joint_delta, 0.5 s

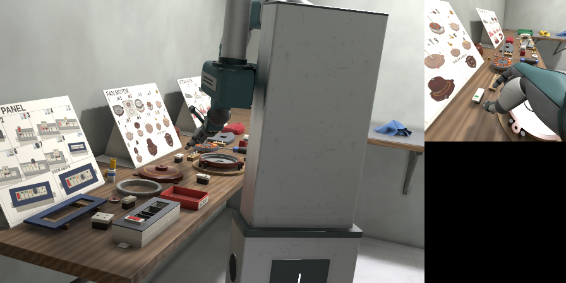R joints -6 80 83 -34 53, 710 106 80, 34 52 -78, 84 -55 0, 24, tips 16 19 124, 16 73 125, 7 44 74. Torso joints 860. Base. Camera -1058 425 504, 95 -21 -22, -20 -98 10

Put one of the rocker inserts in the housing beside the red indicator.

R497531430538502509t499495501i499507501m500500500 B500500500
